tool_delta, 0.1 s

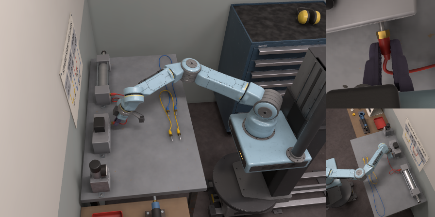R -197 1090 918, -46 89 -5, -12 -1 99, 12. Camera 1143, 1 73 68, 100 -2 0

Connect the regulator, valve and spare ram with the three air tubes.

R513502507500502500488
